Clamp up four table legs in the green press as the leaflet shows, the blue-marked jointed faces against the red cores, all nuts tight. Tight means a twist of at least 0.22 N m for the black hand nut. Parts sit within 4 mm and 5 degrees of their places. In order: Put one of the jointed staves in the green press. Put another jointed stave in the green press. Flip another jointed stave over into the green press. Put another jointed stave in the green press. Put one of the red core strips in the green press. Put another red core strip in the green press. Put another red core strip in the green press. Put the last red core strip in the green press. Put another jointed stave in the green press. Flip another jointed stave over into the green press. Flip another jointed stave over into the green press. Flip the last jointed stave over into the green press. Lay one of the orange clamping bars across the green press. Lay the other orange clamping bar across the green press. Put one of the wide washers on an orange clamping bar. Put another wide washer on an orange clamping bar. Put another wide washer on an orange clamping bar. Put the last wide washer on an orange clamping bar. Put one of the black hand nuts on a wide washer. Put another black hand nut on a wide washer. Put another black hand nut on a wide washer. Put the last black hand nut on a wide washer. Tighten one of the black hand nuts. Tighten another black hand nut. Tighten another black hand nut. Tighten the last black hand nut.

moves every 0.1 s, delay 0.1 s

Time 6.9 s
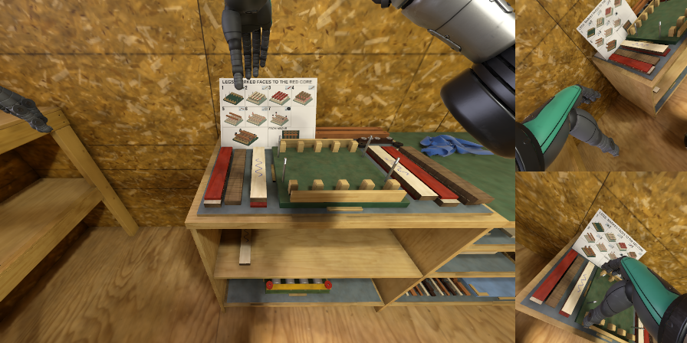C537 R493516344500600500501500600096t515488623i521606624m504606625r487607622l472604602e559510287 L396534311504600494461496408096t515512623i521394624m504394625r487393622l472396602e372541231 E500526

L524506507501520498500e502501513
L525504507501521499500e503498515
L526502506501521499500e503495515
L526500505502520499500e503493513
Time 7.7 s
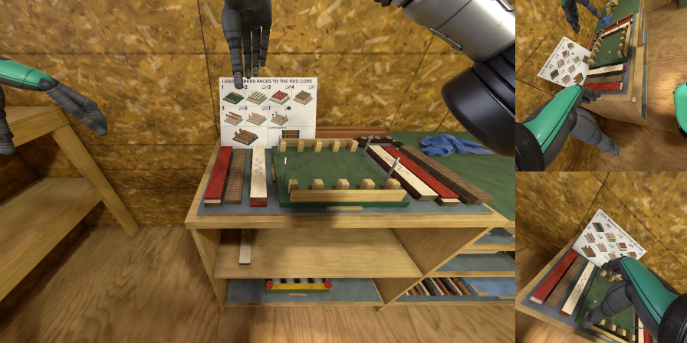C537 R493515344500600500501500600096t515488623i521606624m504606625r487607622l472604602e559510287 L416535315503600496418500443096t515512623i521394624m504394625r487393622l472396602e375538242 E500526

L516497501502513501500e503490508
L513496501502511501500e502490506
L511497500502509501500e501491504
L508497500501507501500e501493504
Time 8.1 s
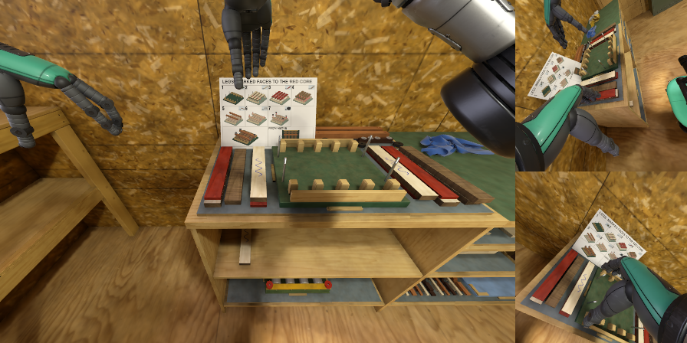C537 R493516344500600500501500600096t515488623i521606624m504606625r487607622l472604602e559510287 L422534316500600499409500458096t515512623i521394624m504394625r487393622l472396602e376533245 E500526

L506498500501506500500e501495502
L504498500501504500500e501497502
Le500498501
hold
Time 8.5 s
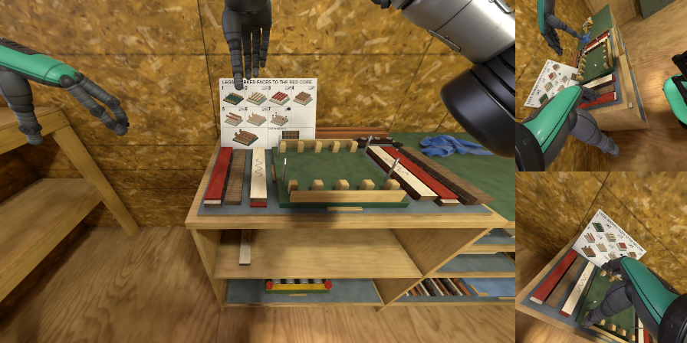C537 R493516344500600500501500600096t515488623i521606624m504606625r487607622l472604602e559510287 L424534317500600500406500465096t515512623i521394624m504394625r487393622l472396602e377532246 E500526

hold
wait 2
R498500499500499501500
R495502498499498504500
R491504497497497507500e504504501
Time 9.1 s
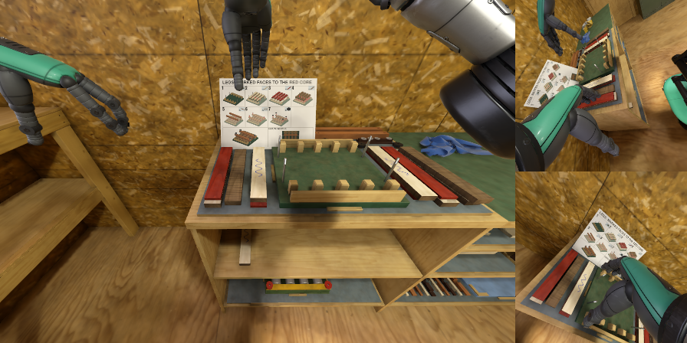C537 R493516344500600500500500600096t515488623i521606624m504606625r487607622l472604602e559510287 L424534317500600500406500465096t515512623i521394624m504394625r487393622l472396602e377532246 E500526

R487506496496496510500e506504501
R483507494495495513500e508504501
R479507491493495517500e511506501
R476506487491495520500e511508502
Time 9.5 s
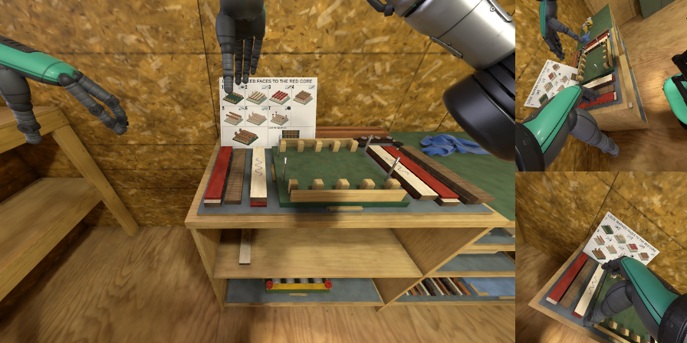C537 R487518342487599495494505600096t515488623i521606624m504606625r487607622l472604602e562512287 L424533316500600500406500465096t515512623i521394624m504394625r487393622l472396602e377531246 E500526

R473504483489494523500e513510502
R471501479486494526500e515510501 Le500498500
R471497476483495529500e516512502
R472490473479497532500e518513501
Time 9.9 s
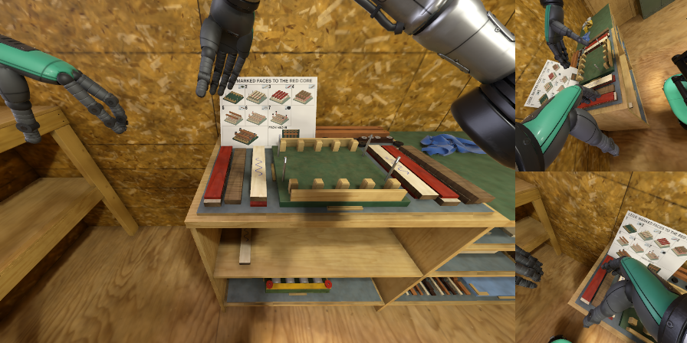C537 R475519335459588478483516597096t515488623i521606624m504606625r487607622l472604602e566515288 L424533316500600500406500465096t515512623i521394624m504394625r487393622l472396602e377531246 E500526

R475484470475498534500e519516501
R479477471471499536500e522516499
R486468475467501537500e522515498
R494463481462503538500e522518498
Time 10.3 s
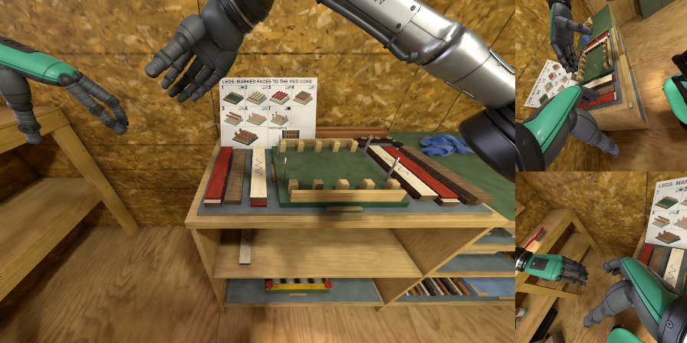C537 R463512322427550453468535588096t515488623i521606624m504606625r487607622l472604602e574520288 L424534316500600500406500465096t515512623i521394624m504394625r487393622l472396602e377531246 E500526

R502457488457505538500e524519496
R511456498453506538500e524520495
R521455511449507537500e523519494
R530459523445507536500e523518492
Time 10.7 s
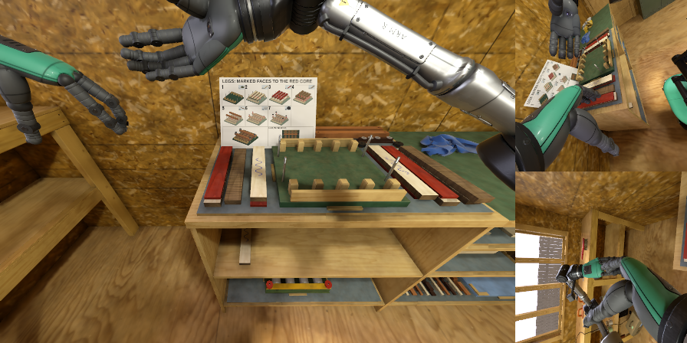C537 R462493317416477451447557563096t515488623i521606624m504606625r487607622l472604602e583527287 L424533316500600500406500465096t515512623i521394624m504394625r487393622l472396602e377531246 E500526

R538467533442507535500e521517492
R545477540439508534500e522517490
R549490545437507534500e522517489
R551501544437506534500e521515488
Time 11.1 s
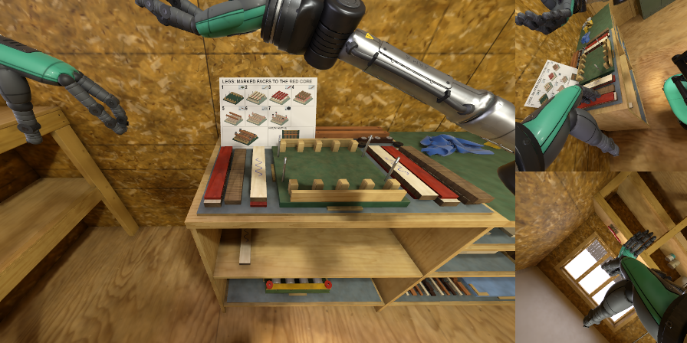C537 R477477331441420504422559521096t515488623i521606624m504606625r487607622l472604602e592534283 L424534316500600500406500465096t515512623i521394624m504394625r487393622l472396602e377531246 E500526

R550516541437504532500e519513488
R547528532437503531500e518511487
R541538522438503530500
R535546510440504528500
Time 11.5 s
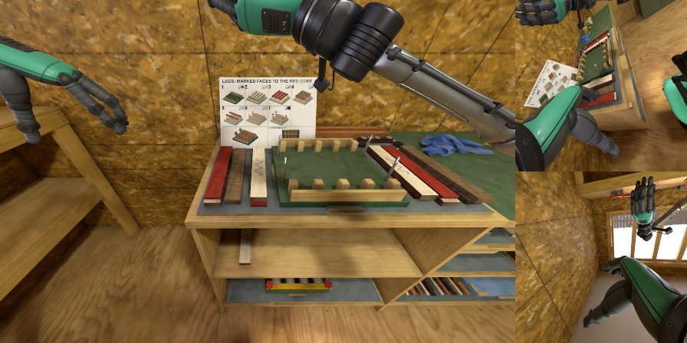C537 R499482350479439576403519489096t515488623i521606624m504606625r487607622l472604602e600538278 L424533316500600500406500465096t515512623i521394624m504394625r487393622l472396602e377531246 E500526

R530553499442504525500
R524557488444505522500
R520557478446505519500
R516556468449506516500e512507488
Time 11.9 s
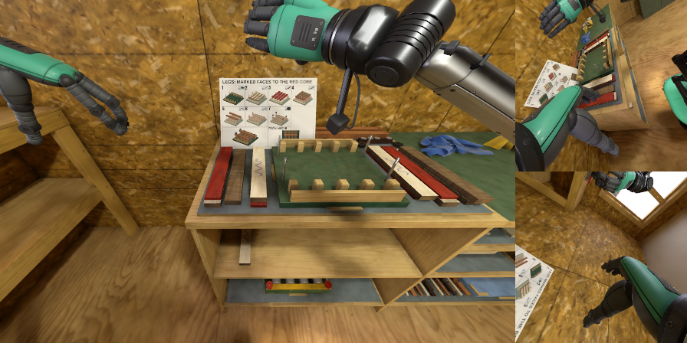C537 R512506352494511599403475497096t515488623i521606624m504606625r487607622l472604602e607541273 L424534317500600500406500465096t515512623i521394624m504394625r487393622l472396602e377531246 E500526

R514551460452507512500
R513548455455507509500
R513541453459507506500
R512536452462506503500e507503491
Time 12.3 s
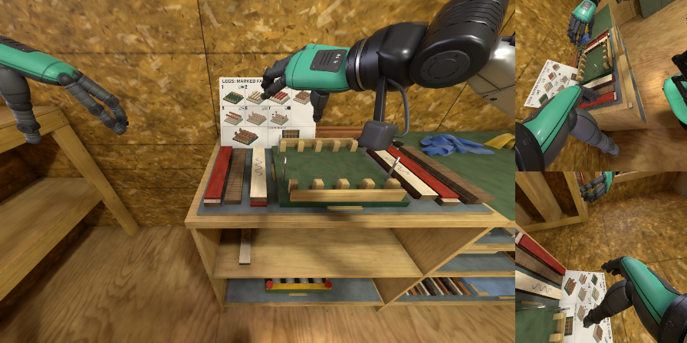C537 R518529336493570571411464527096t515488623i521606624m504606625r487607622l472604602e612543267 L424533316500600500406500465096t515512623i521394624m504394625r487393622l472396602e377531246 E500526

R512529453466506501500e505503493
R511525456470506499500e506503493
R511520460475505498500e505501493
R510515465479504497500
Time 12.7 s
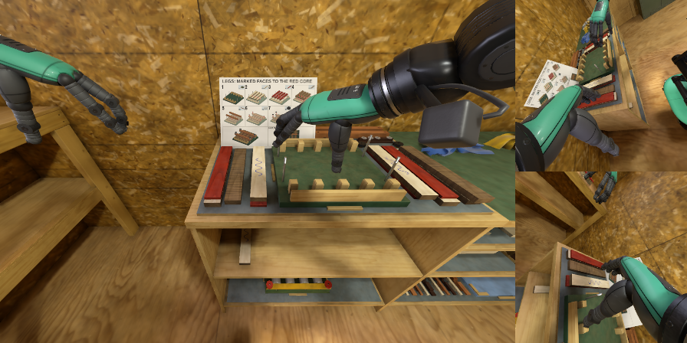C537 R523544316494595530415479549096t515488623i521606624m504606625r487607622l472604602e615544263 L424533316500600500406500465096t515512623i521394624m504394625r487393622l472396602e377531246 E500526

R509511471483503497500
R507507477487503497500
R505505484490502498500
R503503490494501499500
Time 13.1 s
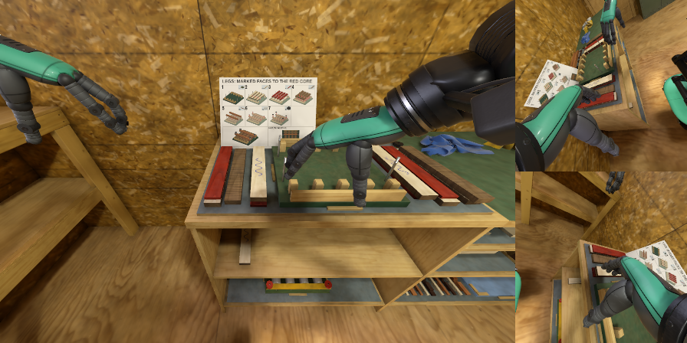C537 R527550302499600506418496556096t515488623i521606624m504606625r487607622l472604602e617544260 L424533316500600500406500465096t515512623i521394624m504394625r487393622l472396602e377531246 E500526

hold
hold
hold
R498508495500498499500t500504501i500496501m500496500r500496500l500497502 Lt500496501i500504501m500504500r500505500l500503502
R496518491500496499500t500510501i500490501m500490500r500490500l500493504 Lt500490501i500510501m500510500r500510500l500507504
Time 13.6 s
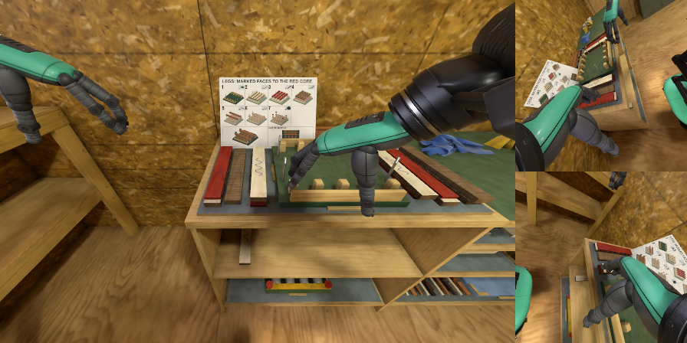C537 R528551299499600500418499557096t515488623i521606624m504606625r487607622l472604602e617544260 L424533316500600500406500465096t515512623i521394624m504394625r487393622l472396602e377531246 E500526

R493532493500493499500t500511501i500488501m500488500r500488500l500491504 L500500500t500489501i500512501m500512500r500512500l500509504
R492543498500490500500t500513500i500488500m500488500r500488500l501491504 Lt500488500i500512500m500512500r500512500l501509504
R490550500499488501500t500505500i500498500m500499500r500494500l501495502 Lt500488500i500511500m500512500r500512500l501508503
R490552501500488501500t500512500i500495500m500497500r500494500l500495502 Lt500496500i500499500m500503500r500506500l500506502
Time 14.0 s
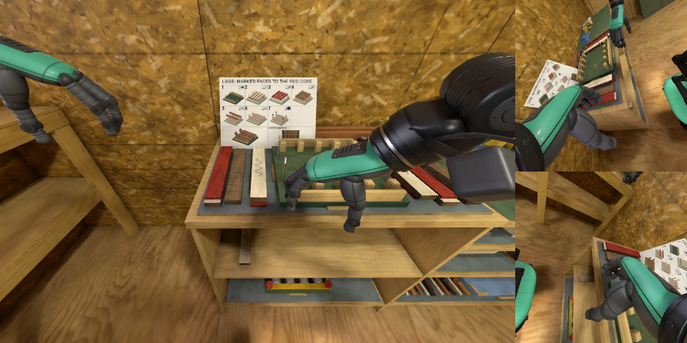C537 R525563297501600500413501550077t515501624i521592626m504593625r488593622l472595607e618548258 L424533316500600500406500465077t515499624i521408626m504407625r488407622l472405607e377531246 E500526

R490552501500489500500t500503500i500498500m500497500r500498500l500496501 Lt500488500i500505500m500504500r500506500l500507501
R490552500500489500500t500502500i500496500m500495500r500497500l500497501 Lt500498500i500502500r500502500l500503500
R490551500500489501500t500501500i500501500m500499500 Lt500497500m500505500r500503500l500503500
R490551501500488501500t501517499i500492500m500497500 Lt500497500i500501500m500501500l500501500
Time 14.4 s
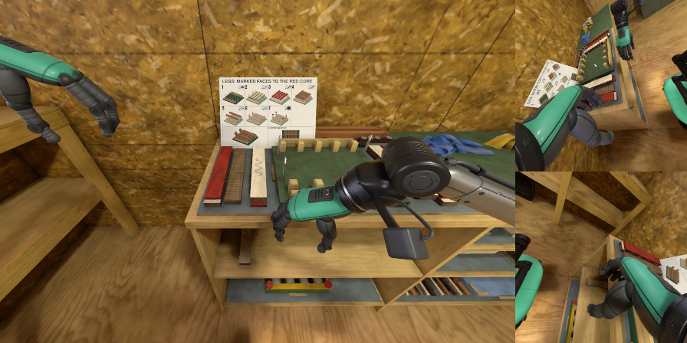C537 R521584298501600500406501535066t515508624i521588626m504590625r488588622l472589609e617557256 L424533316500600500406500465059t515488625i521415626m504414625r488415622l473414609e377531246 E500526

R491551501501488501500t500499500i500499500 Lt501480497i500510499m500505499
R491552501501489500500 Lt500501500i500501500m500502500
R491552501500489500500t499491500 Lt500506500i500500499
R490551501500489501500e488518505 Li500497500
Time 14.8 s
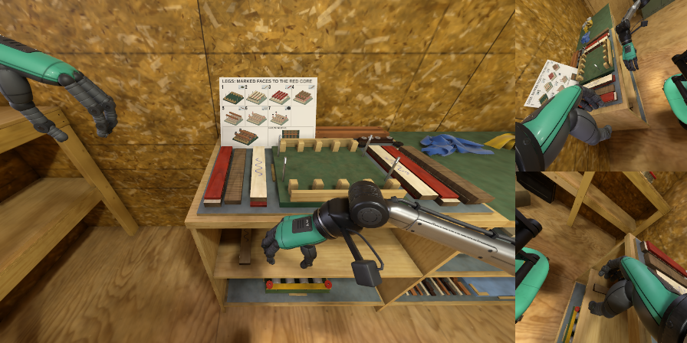C537 R518606298501600500402501519061t515511625i521586626m504587625r488587622l473589609e614565256 L424533316500600500406500465044t516478624i521420625m504418625r488417622l473415609e377531246 E500526

R490547501500490501500
R492542501501491500500
R494532500501493500500
R496521500500495500500
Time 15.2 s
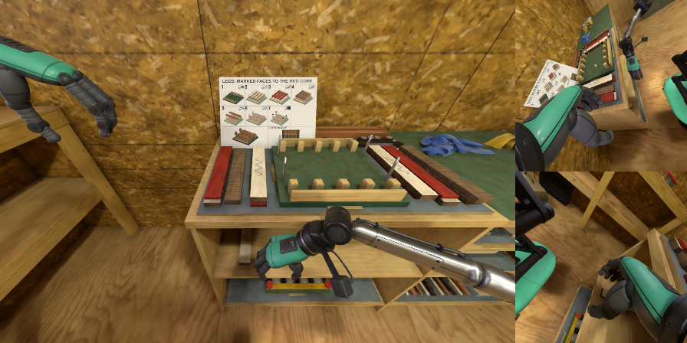C537 R514626299501600500400501504064t515507624i521587626m504587625r488587622l473589609e609573258 L424533316500600500406500465056t515488624i521417625m504418625r488417622l473415609e377531246 E500526

R498509500
R500503500
hold
hold
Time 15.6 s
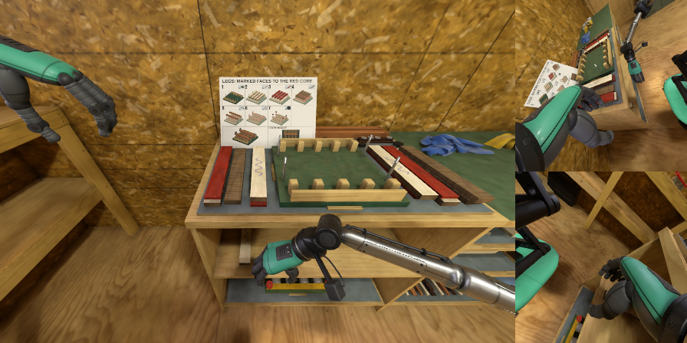C537 R513632299501600500400501500064t515507624i521587626m504587625r488587622l473589609e607575258 L424533316500600500406500465056t515488624i521417625m504418625r488417622l473415609e377531246 E500526

R500499500
Re497511493
R499499500501500501500e492524486
Re488531481
R500499500e485532481
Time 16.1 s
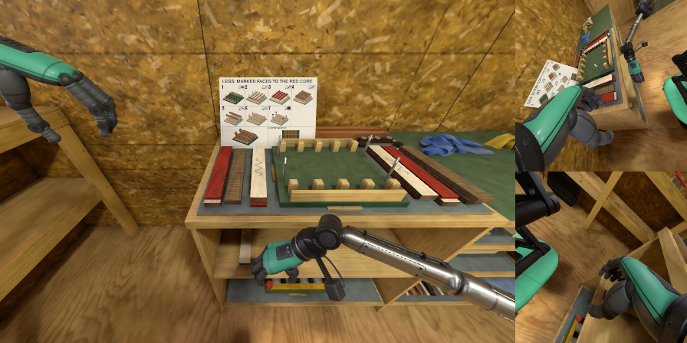C537 R513632299501600500400501500064t515507624i521587626m504587625r488587622l473589609e606580256 L424534316500600500406500465056t515488624i521417625m504418625r488417622l473415609e377531246 E500526

R500499501e481531480
Re477532480
Re473531479
R500500500e469531479
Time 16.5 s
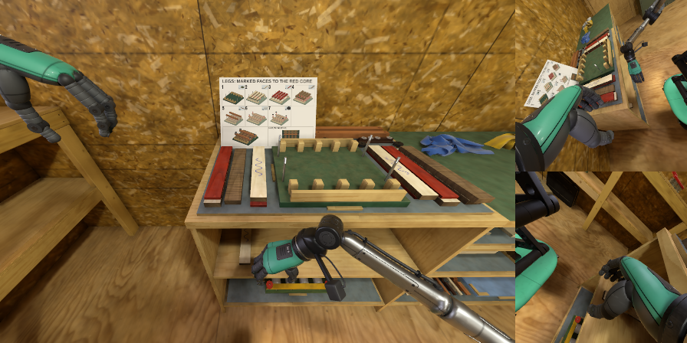C537 R513632299500600500400500500064t515507624i521587626m504587625r488587622l473589609e599593247 L424533316500600500406500465056t515488624i521417625m504418625r488417622l473415609e377531246 E500526

Re465529479
R499499500e462527480
R499499501501499499500e458524480
R499498501e455521481
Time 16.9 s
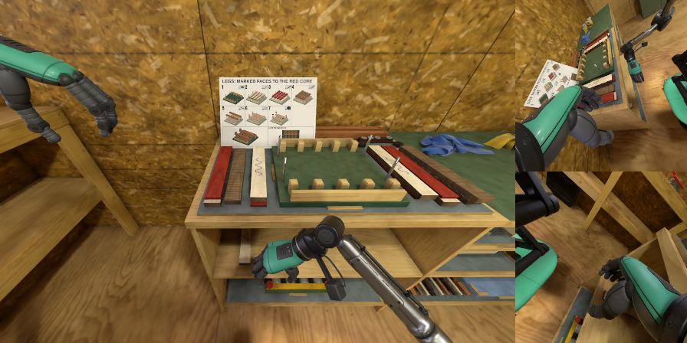C537 R513632299500600500400500500064t515507624i521587626m504587625r488587622l473589609e585605238 L424533316500600500406500465056t515488624i521417625m504418625r488417622l473415609e377531246 E500526

Re454516483
R499499500500500500500e469510489
Re487504496
hold
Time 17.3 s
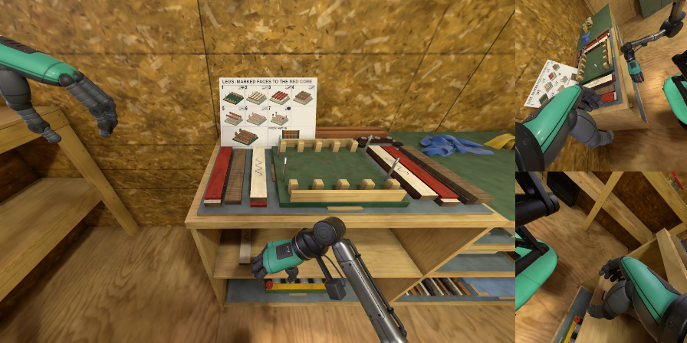C537 R513632299500600500400500500064t515507624i521587626m504587625r488587622l473589609e569611232 L424534317500600500406500465056t515488624i521417625m504418625r488417622l473415609e377531246 E500526

hold
R500499500
R500500500 L500500500
R500505500e507503503 L500505501e500507503
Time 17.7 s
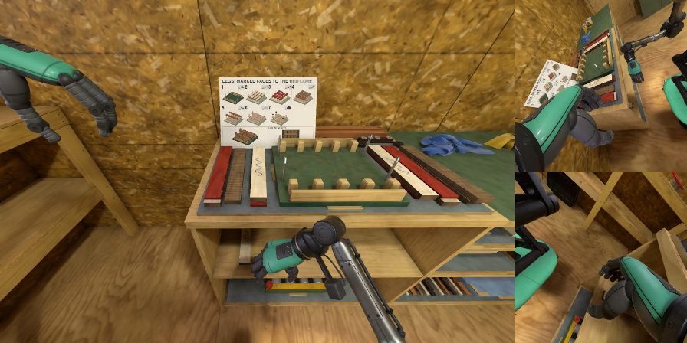C537 R513632299500600500400500500064t515507624i521587626m504587625r488587622l473589609e568612231 L424533316500600500406500465056t515488624i521417625m504418625r488417622l473415609e377531246 E500526

R500512499e514508505 L500512501499500500500e500518507
R500519499499500500500e518516507 L500520502e500529510
R500523500e517520508 L500524502e500535511
R500528500e517522507 L500529502e499537510
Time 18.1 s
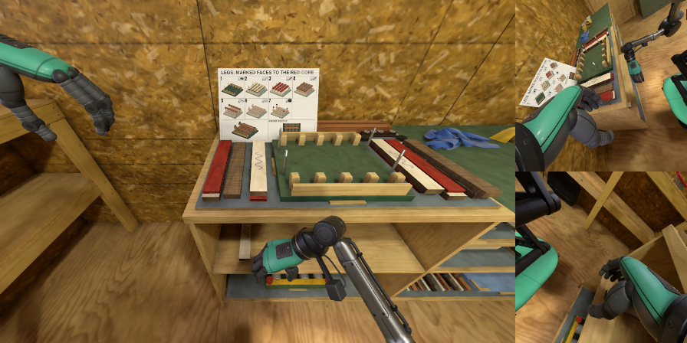C539 R513631296501600500400501500064t515507624i521587626m504587625r488587622l473589609e573608230 L424533314500600499406500465056t515488624i521417625m504418625r488417622l473415609e377531245 E500526

R500528500e515522506 L500527501e499535509
R501524500500500500500e512523507 L500523500499500500500e499532509
R500522500e510524507 L500523499e500532509
R500524499e510524507 L500524500e500533509
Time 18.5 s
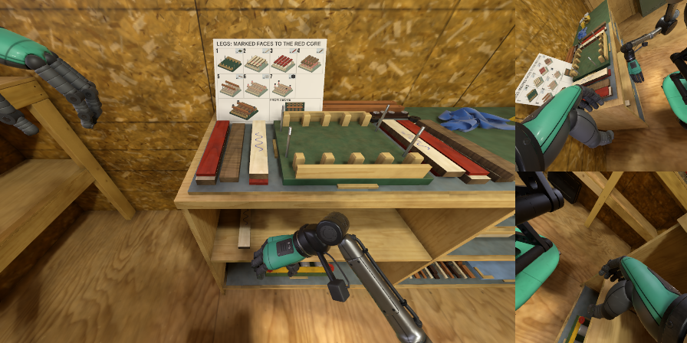C542 R513630290501600499400501500064t515507624i521587626m504587625r488587622l473589609e579605227 L424532308500600499406500465056t515488624i521417625m504418625r488417622l473415609e377533243 E500526

R500522500e509524507 L500522500e500532510
R501520500e509524508 L500520500e500530511
R500520499499500500500e508525508 L501520500e500531511
R500522499e509525508 L500521500e500532511
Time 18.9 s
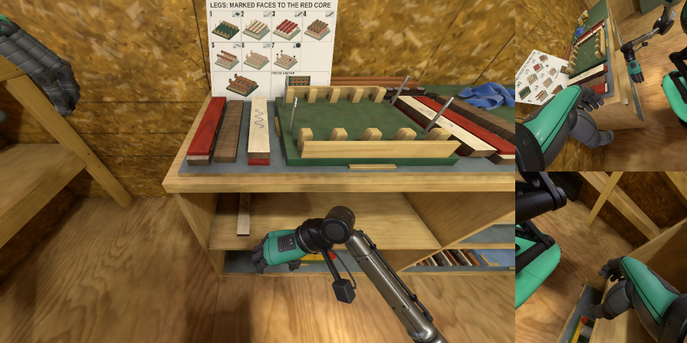C546 R513626283501600499400501500064t515507624i521587626m504587625r488587622l473589609e583601223 L424528302500600499406500465056t515488624i521417625m504418625r488417622l473415609e376533240 E500526

R500522500e509524508 L500522500e500532511
R500521500e510524508 L500521499e501532512
R500520500e510524509 L500520498e501532513
R500519500e511524510 L500519499e501533515
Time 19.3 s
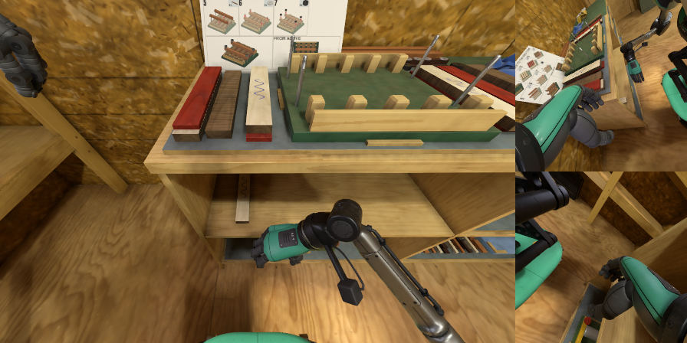C550 R513621276501600499400501500064t515507624i521587626m504587625r488587622l473589609e587597220 L424523295500600499406500465056t515488624i521417625m504418625r488417622l473415609e376532237 E500526

R500518501501500500500e512523511 L500518498e502533517
R501515501e512522513 L501514498501500500500e504532520
R501509500501500500500e511518514 L500508497e505527522
R500503500e510508511 L500502497e505516517
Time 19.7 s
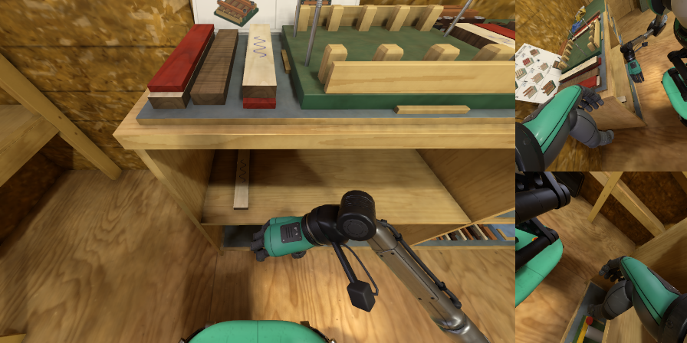C554 R513613270501600500400501500064t515507624i521587626m504587625r488587622l473589609e591592217 L424515288500600500406500465056t515488624i521417625m504418625r488417622l473415609e377531237 E500526

R500499500e506499506
L500498498
L500501499500500501500
R500502500500500500500
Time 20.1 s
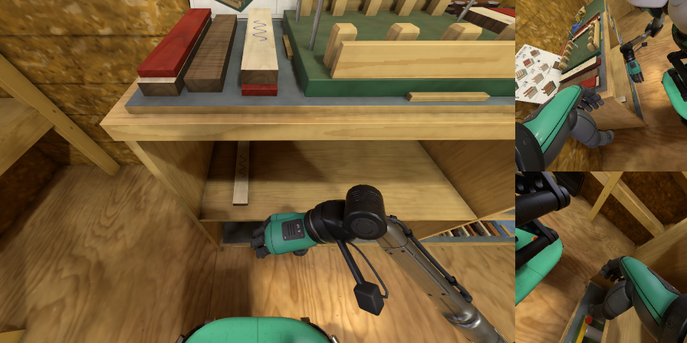C555 R513610269501600500400501500064t515507624i521587626m504587625r488587622l473589609e594591220 L424512286500600500406500465056t515488624i521417625m504418625r488417622l473415609e378532240 E500526

R499502501t500501500i500499500m500499500r500499500l500499500
R493502507t500505500
R484503515t500501500m500499500r500499500
R474505525i500499500
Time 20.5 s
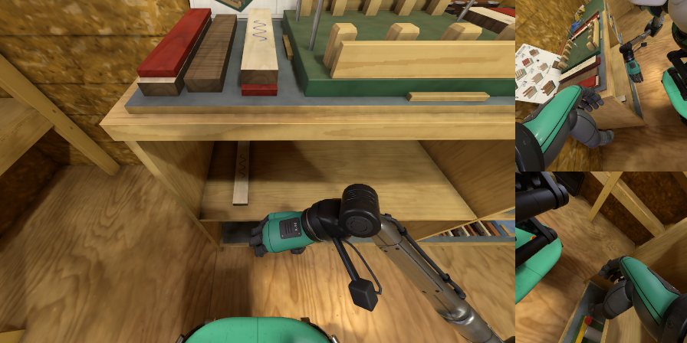C555 R511611271501600500400501500061t515510624i521586626m504586625r488586622l473588609e593592220 L424512286499600500406499465056t515488624i521417625m504418625r488417622l473415609e378532240 E500526

R466507533
R462508540
R463508544
R468507547501500501500
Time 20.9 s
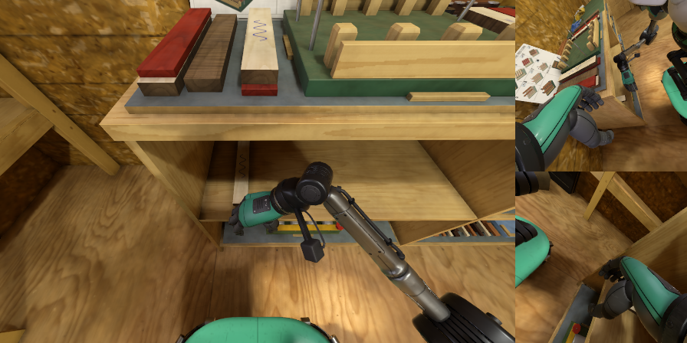C555 R497614285501600500400501499062t515509624i521585626m504586625r488586622l473588609e580594233 L424512286499600500406499465056t515488624i521417625m504418625r488417622l473415609e378532240 E500526

R473507550501500502500
R480508553
R486508555501500502500e486478539
R493507558501501503500e493471541
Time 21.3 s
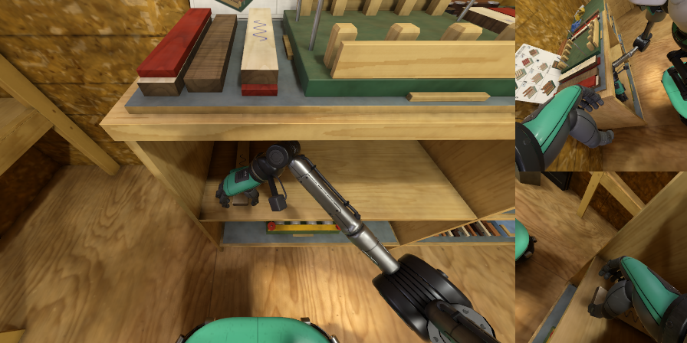C555 R487617305500600499400500499062t515509624i521585626m504586625r488586622l473588609e567591248 L424512286499600500406499465056t515488624i521417625m504418625r488417622l473415609e378532240 E500526

R499506560
R501506557501501503500
R501506551 L500500500
R501504540501500502500
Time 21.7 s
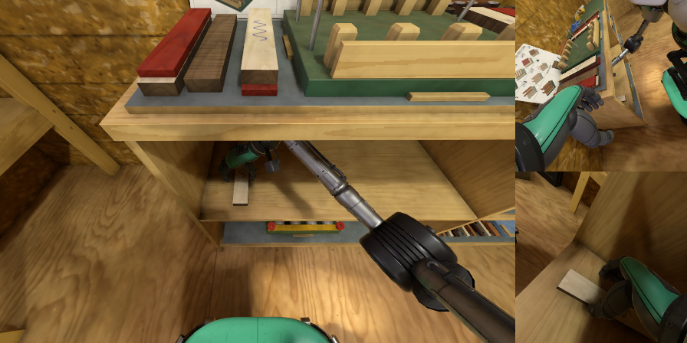C555 R486619328497600500400497499062t515509624i521585626m504586625r488586622l473588609e560580263 L424512286499600500406499465056t515488624i521417625m504418625r488417622l473415609e378532240 E500526

R501502527
R501501514
hold
R500500501
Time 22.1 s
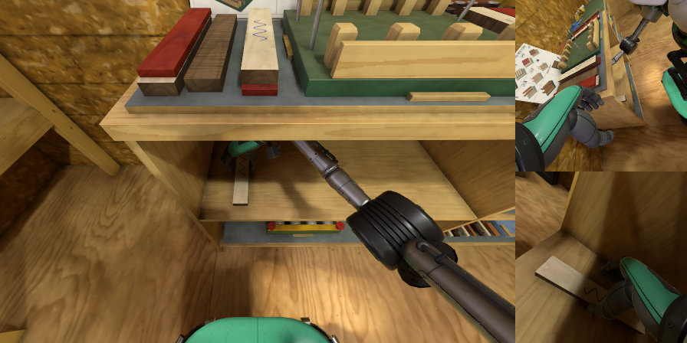C555 R486620338496600500400496499062t515509624i521585626m504586625r488586622l473588609e553572269 L424512286499600500406499465056t515488624i521417625m504418625r488417622l473415609e378532240 E500526

hold
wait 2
R500510500
R500520501500501501500
R500523500
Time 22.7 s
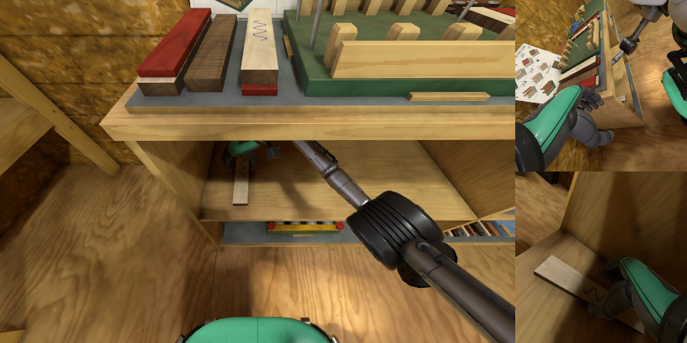C555 R486622338496600501400496499062t515509624i521585626m504586625r488586622l472588609e552572269 L424512286499600500406499465056t515488624i521417625m504418625r488417622l473415609e378532240 E500526

R500517500
R500509500
hold
hold
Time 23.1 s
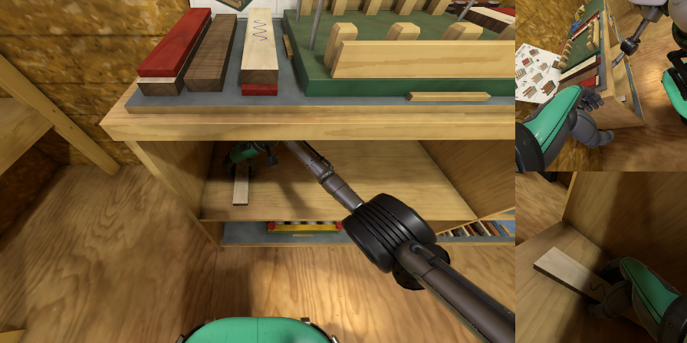C555 R486629338495600500400495500062t515509624i521585626m504586625r488586622l473588609e550573268 L424512286499600500406499465056t515488624i521417625m504418625r488417622l473415609e378532240 E500526

hold
Rt500505500i500496500m500495500r500495500l500495500
hold
Ri500496500m500495500r500495500l500496500
Rt500504500i500495500m500495500r500495500l500495500
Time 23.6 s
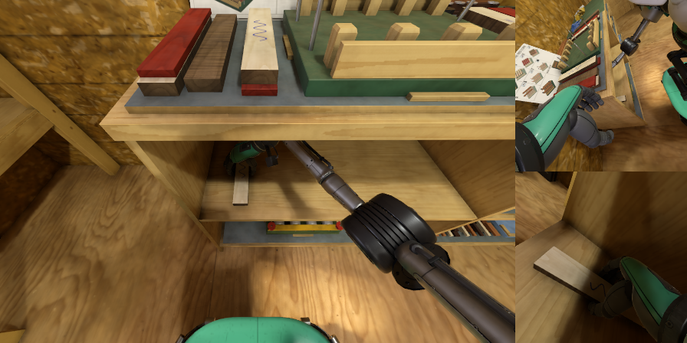C555 R486629338496600500400496500055t515512624i521582626m504581625r488582622l473583609e550573268 L424512286499600500406499465056t515488624i521417625m504418625r488417622l473415609e378532240 E500526

Rt500504500i500495500m500495500r500495500
Rt500504500i500495500m500495500r500495500l500496500
Rt500504500i500494500m500495500r500495500l500495500
Rt500500499i500494500m500498500r500495500
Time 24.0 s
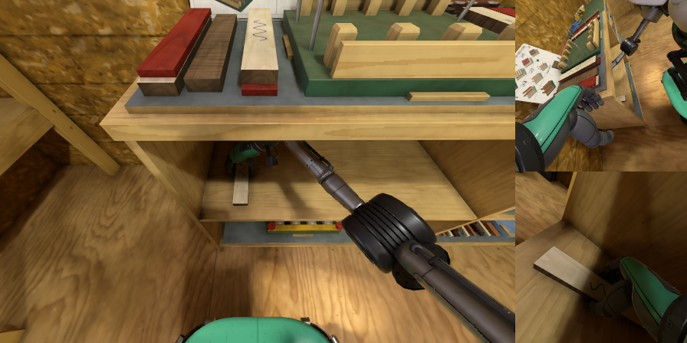C555 R486629338496600500400496500046t515514624i521576626m504576626r488576622l472578609e551573268 L424512286499600500406499465056t515488624i521417625m504418625r488417622l473415609e378532240 E500526

Rt500507499i500496499m500498499r500499500l500495500
Rt502525495i500489497m500494498r500497499
Rt504541488i500482495m500490497r500495499
Rt504544485i499479494m500489497
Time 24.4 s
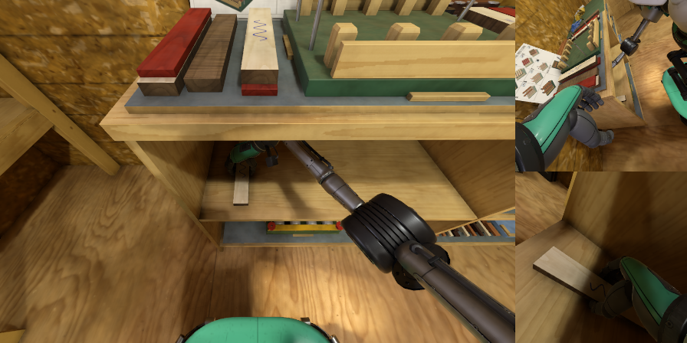C555 R486629338496600500400496500043t515516624i521573625m504574625r488574622l472572609e550573268 L424512286499600500406499465056t515488624i521417625m504418625r488417622l473415609e378532240 E500526

Rt504544484i499476493m500487496r500494499l500498500
Rm500486496
Rl500498500
R500500500500500500500
R500495500
R500487500
R503480495
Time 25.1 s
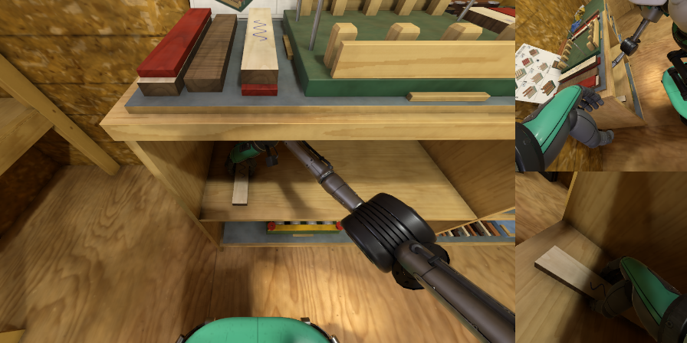C555 R486629338496600500400496500041t516517624i521574625m503574625r487574622l472570609e550573268 L424512286499600500406499465056t515488624i521417625m504418625r488417622l473415609e378532240 E500526

R510477485
R518482472500500499500
R525490460
R530497452499500498500t502543484r501494499
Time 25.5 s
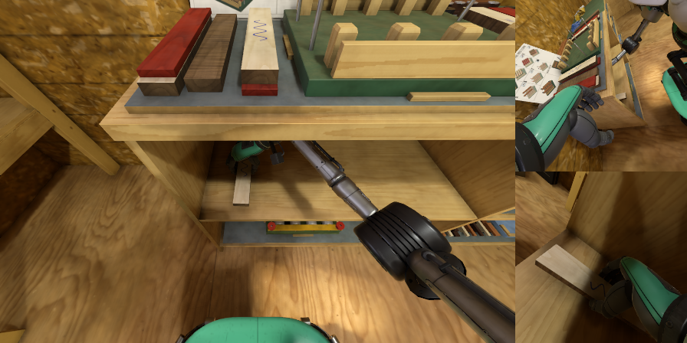C555 R490621333496600501400496500041t516517624i521574625m503574625r487574622l472570609e559577265 L424512286499600500406499465056t515488624i521417625m504418625r488417622l473415609e378532240 E500526

R532500450499500498500e546519467
R532499451
R534499452499499499500
R536499453499499498500
